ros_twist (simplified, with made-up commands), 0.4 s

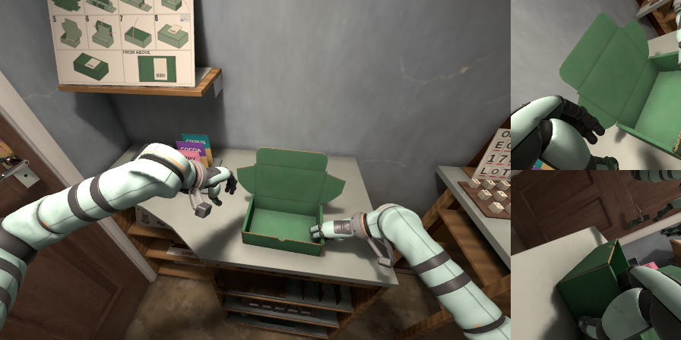R 494 -117 822, 29 22 -93, -5 97 22, 8, tips 14 31 103, 17 51 105, 5 51 105. L 478 140 982, 11 -3 -99, -89 45 -12, 27, tips 12 -19 105, 18 -59 105, 3 -59 105. Base. Head 8 34. Camera 151 12 1368, 74 11 -66, 14 -99 -2

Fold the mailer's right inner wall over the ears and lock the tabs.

right_twist: {linear: {x: -0.002, y: 0.001, z: 0.024}, angular: {x: -0.03, y: 0.00, z: 0.03}}
right_gripper: {position: 0.034}
right_thumb: {thumb_x: -0.003, thumb_y: -0.038, thumb_z: 0.003}
right_index: {index_x: 0.000, index_y: 0.031, index_z: 0.000}
right_middle: {middle_x: -0.001, middle_y: 0.030, middle_z: 0.000}
left_twist: {linear: {x: 0.145, y: 0.200, z: 0.023}, angular: {x: -0.06, y: -0.13, z: 0.47}}
left_gripper: {position: 0.026}
left_thumb: {thumb_x: 0.001, thumb_y: -0.003, thumb_z: 0.000}
left_index: {index_x: 0.000, index_y: 0.000, index_z: 0.000}
left_middle: {middle_x: 0.000, middle_y: 0.000, middle_z: 0.000}
cmd_vel: {linear: {x: 0.000, y: 0.000}, angular: {z: 0.000}}
head: {pan: 0.00, tilt: 0.00}
